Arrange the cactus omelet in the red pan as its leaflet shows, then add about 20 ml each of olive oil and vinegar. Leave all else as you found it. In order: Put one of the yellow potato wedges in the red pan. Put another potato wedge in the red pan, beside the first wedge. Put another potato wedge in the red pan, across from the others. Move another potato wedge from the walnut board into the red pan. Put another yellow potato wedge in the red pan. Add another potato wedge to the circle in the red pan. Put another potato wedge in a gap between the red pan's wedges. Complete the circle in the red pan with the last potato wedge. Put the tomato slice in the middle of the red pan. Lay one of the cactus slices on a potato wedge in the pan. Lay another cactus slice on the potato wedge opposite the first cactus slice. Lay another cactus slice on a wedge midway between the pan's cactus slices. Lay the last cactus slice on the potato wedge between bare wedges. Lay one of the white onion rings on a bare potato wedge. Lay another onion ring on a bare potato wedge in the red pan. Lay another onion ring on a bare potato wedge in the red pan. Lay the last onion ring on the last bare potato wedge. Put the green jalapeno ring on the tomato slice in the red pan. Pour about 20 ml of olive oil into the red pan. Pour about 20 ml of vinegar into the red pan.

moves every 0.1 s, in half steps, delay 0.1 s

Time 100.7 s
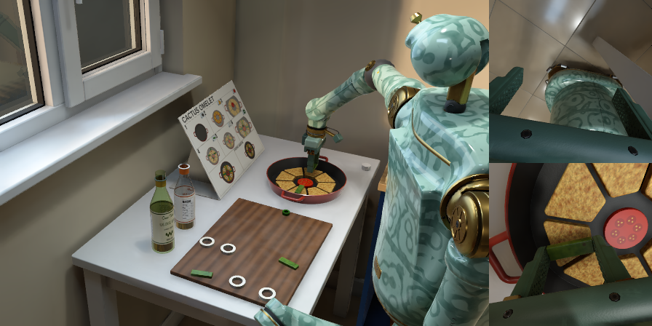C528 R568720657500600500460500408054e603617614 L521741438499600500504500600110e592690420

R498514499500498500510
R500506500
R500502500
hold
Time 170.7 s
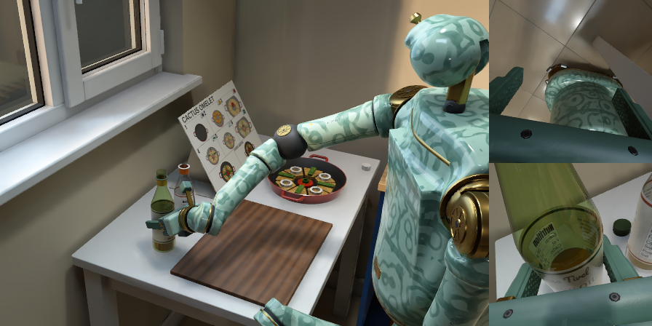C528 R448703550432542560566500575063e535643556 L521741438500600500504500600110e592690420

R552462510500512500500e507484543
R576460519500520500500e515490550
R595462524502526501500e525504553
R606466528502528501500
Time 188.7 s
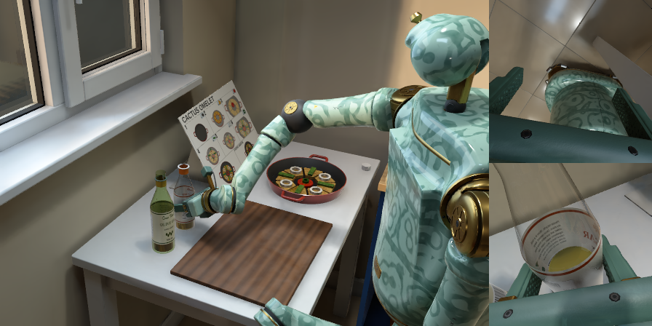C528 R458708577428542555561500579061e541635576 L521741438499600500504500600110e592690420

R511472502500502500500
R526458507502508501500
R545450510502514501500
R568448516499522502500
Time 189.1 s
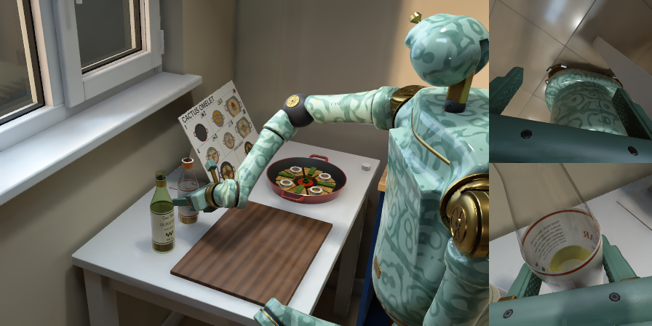C528 R464701578431542559565500576061e544631582 L521741438500600500504500600110e592690420

R588450521499530502500e528482540
R598454524502534501500e530488536
R604460524503534500500e532496536
R608468525501534498500e535502533
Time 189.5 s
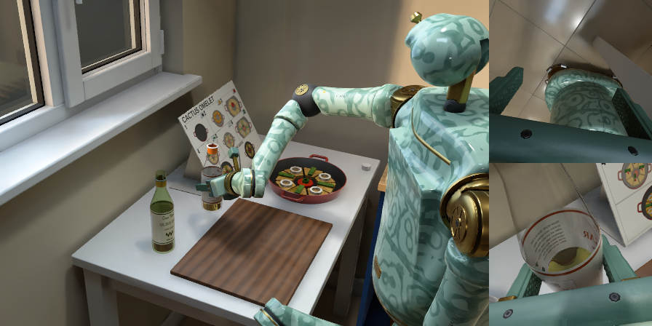C528 R488691584449543574582500557061e551628591 L521742438500600500504500600110e592690420

R608472525501534496500e535502530
R608476525501534490500e532498527
R608482522500532482500e529494525
R602486520498530477500e520484517
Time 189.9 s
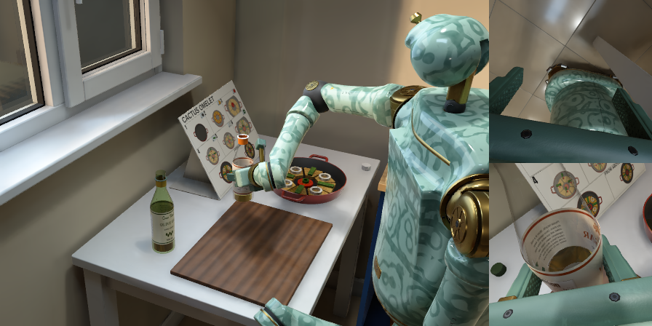C528 R508687588469547583592493539061e559627598 L521741438500600500504500600110e592690420

R599490517496530478500e509464513
R598494516493528475500e508458512
R595496516492528472500
R590498515490526472500
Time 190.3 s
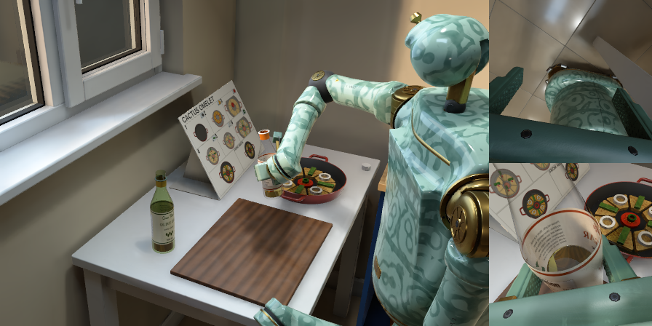C528 R529686592495554584595477520061e562620602 L521741438499600500504500600110e592690420

R585502512488524474500
R580504511487524473500
R579506510485524471500
R576508507485520471500
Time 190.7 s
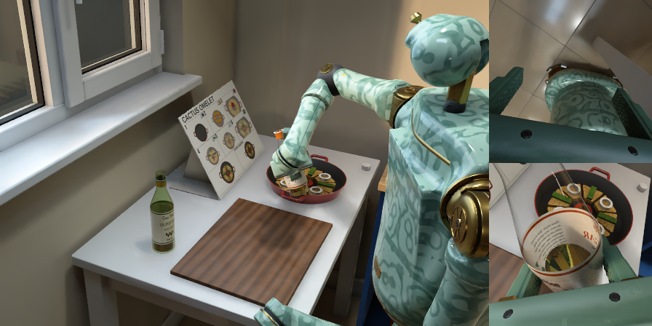C528 R549687595524561575590457506061e570617606 L521741438499600500504500600110e592690420

R571512506484518473500
R567514505481518473500
R560516504480518475500
R556518503480516475500
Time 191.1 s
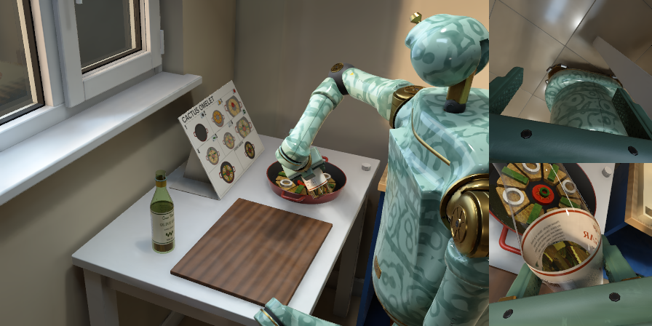C528 R563691596546564562580440503061e578618609 L521741438499600500504500600110e592690420

R553520503478514473500
R547522501477512475500
R540524500477510475500
R530526499474508475500
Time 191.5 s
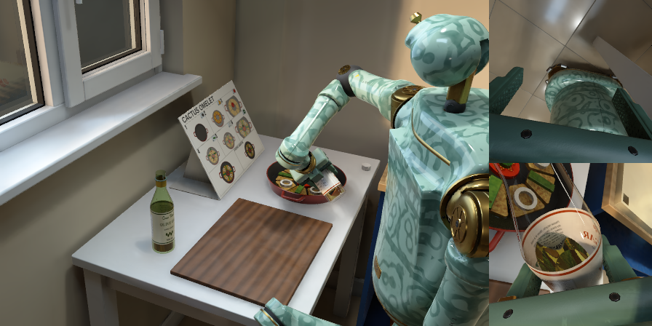C528 R571696597561563548569428507061e583620611 L521741438499600500504500600110e592690420

R521528497474506475500
R512528495474504475500
R507524495476502476500
R503518497479500482500
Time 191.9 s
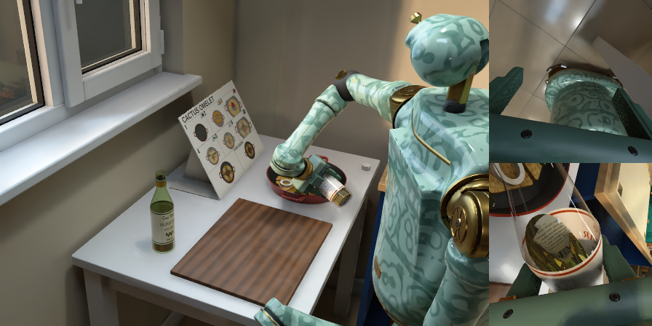C528 R575703596575557533554418520061e580624609 L521741438499600500504500600110e592690420

R503512497482498484500
R503508497486500488500
R501504498492500493500
R501502498495500496500
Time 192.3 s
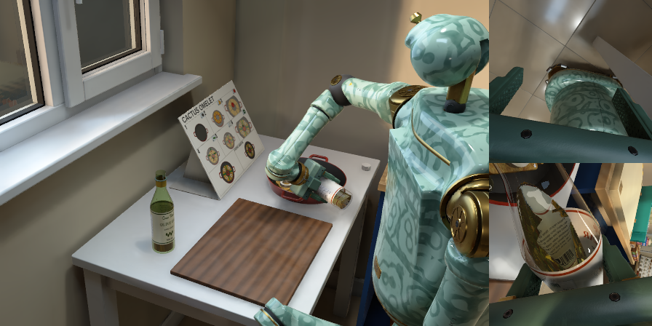C528 R575705596580553528546416529061e577626608 L521741438499600500504500600110e592690420

R500500500495500496500
hold
R500498500
hold
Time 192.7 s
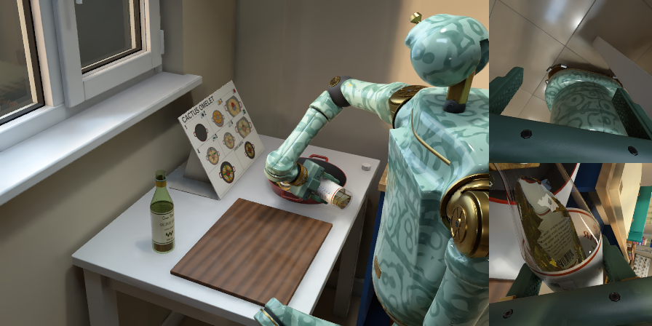C528 R575706596581552526544416531061e577627608 L521741438499600500504500600110e592690420

hold
hold
hold
hold
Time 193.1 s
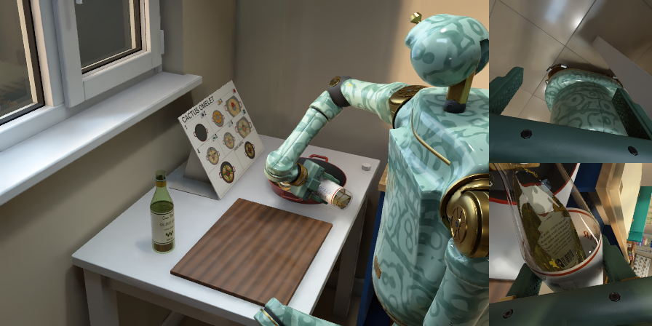C528 R575706596581552527544416531061e577627608 L521741438499600500504500600110e592690420

hold
hold
hold
hold
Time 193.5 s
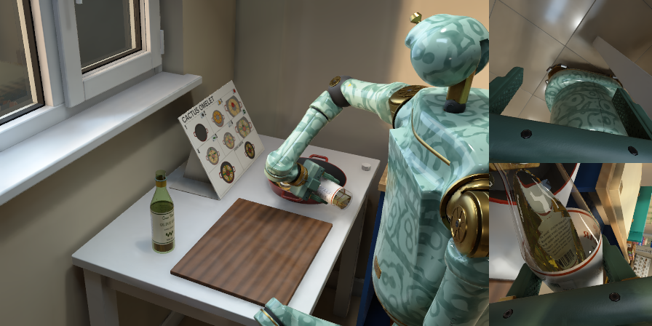C528 R575706596581552527545416531061e577627608 L521741438499600500504500600110e592690420

hold
R500496497497500497500
R500494497495498493500
R501494498494498492500
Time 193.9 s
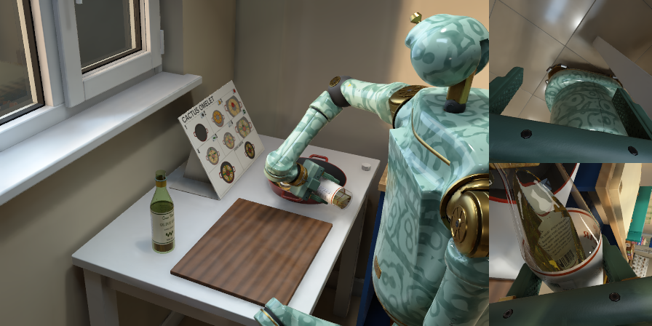C528 R575705596582551526542415533061e576627608 L521741438499600500504500600110e592690420

hold
R500496500498500499500
R498496499498500499500
hold
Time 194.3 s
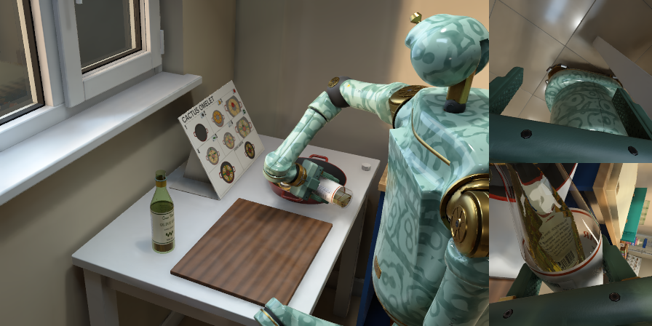C528 R575705596583550525540415535061e576627607 L521741438499600500504500600110e592690420

hold
hold
hold
hold
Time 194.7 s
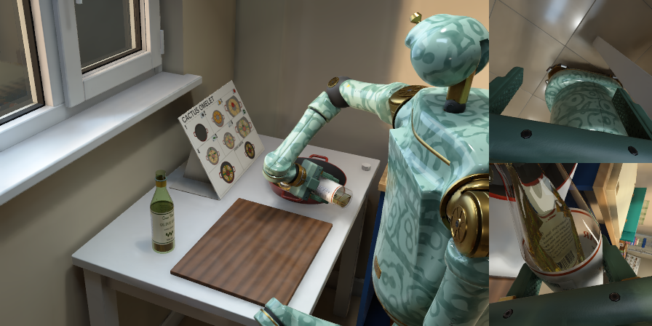C528 R575705596583550525540415535061e576627607 L521741438499600500504500600110e592690420

hold
hold
hold
hold
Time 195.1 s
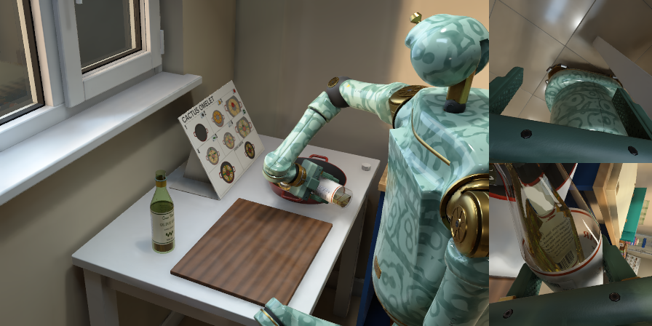C528 R575705596583550525540415535061e576627607 L521741438499600500504500600110e592690420

hold
hold
hold
hold
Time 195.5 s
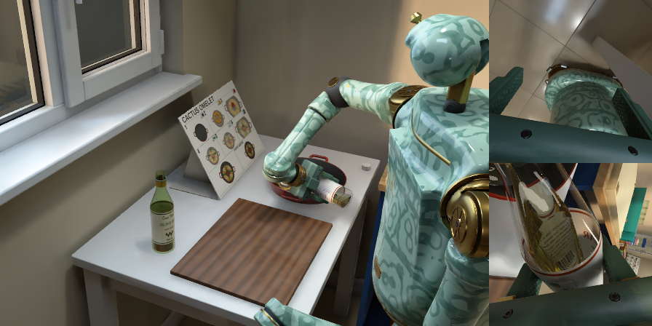C528 R575705596583550525540415535061e576627607 L521741438499600500504500600110e592690420

hold
hold
hold
hold
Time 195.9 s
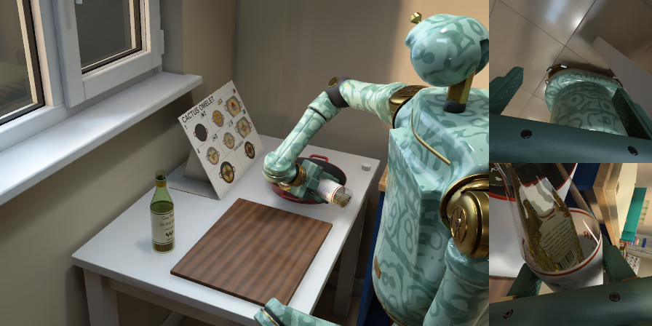C528 R575705596583550525540415535061e576627607 L521741438499600500504500600110e592690420

hold
hold
hold
hold
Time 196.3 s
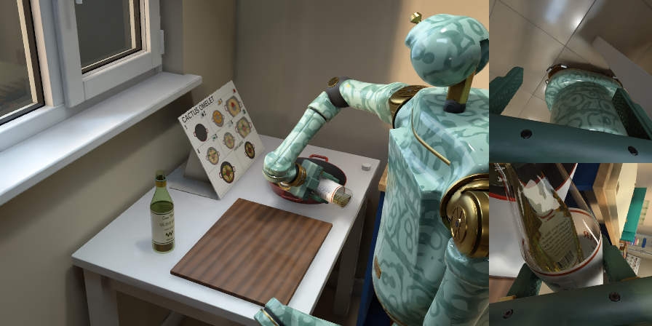C528 R575705596583550525540415535061e576627607 L521741438499600500504500600110e592690420

hold
hold
hold
hold
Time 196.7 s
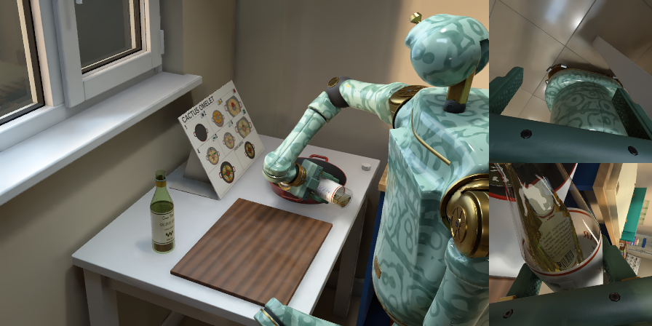C528 R575705596583550525540415535061e576627607 L521741438499600500504500600110e592690420

hold
hold
hold
R502492501506500505500
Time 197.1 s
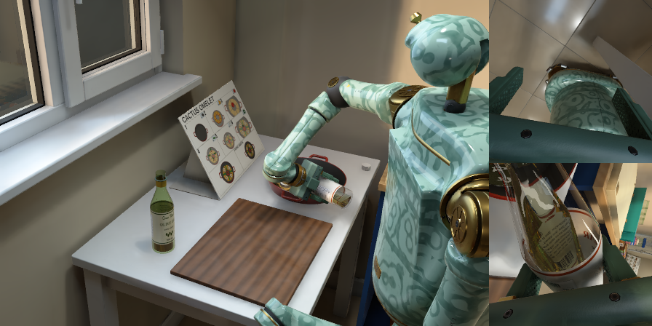C528 R575705596583550525540415534061e576627607 L521741438499600500504500600110e592690420

R502488501514502512500
R499482502517502517500
R499478502518500519500
R496476502521500521500
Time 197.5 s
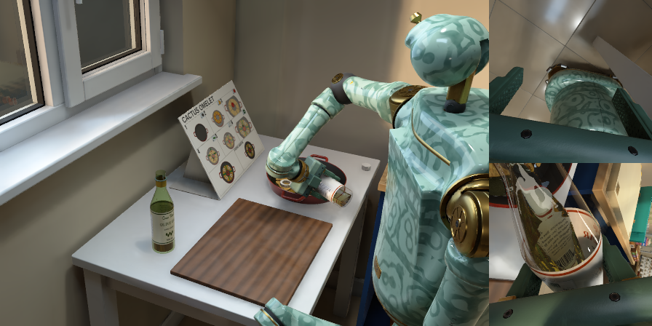C528 R575701596576557532552418523061e580624609 L521741438499600500504500600110e592690420

R494472500524500524500
R489468501524496524500
R479466500526494522500
R467468498526492522500
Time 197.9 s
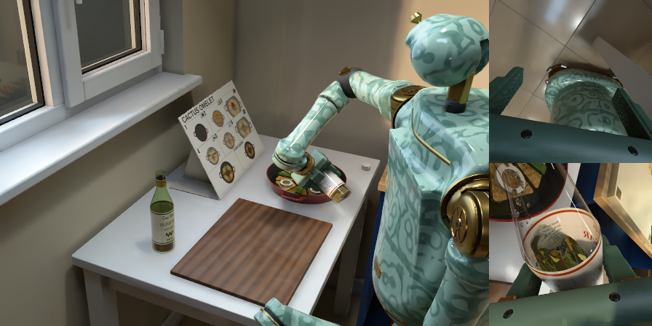C528 R571695597563563546567426509061e583620611 L521741438499600500504500600110e592690420

R459470499524490524500
R454474498522488524500
R451476495520486525500
R446478493520484525500
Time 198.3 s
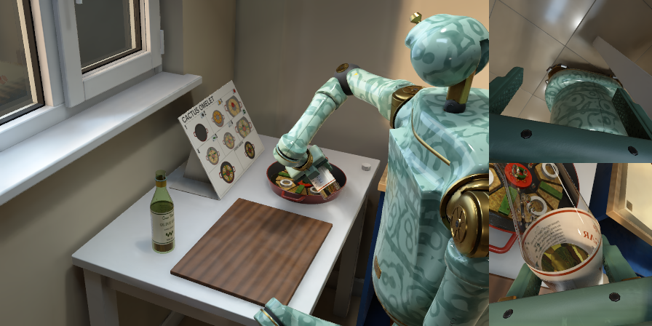C528 R561689596545564562580440505061e579618610 L521741438499600500504500600110e592690420

R443482493520484525500
R437484493519484524500
R433484492517482526500
R430486489516480527500
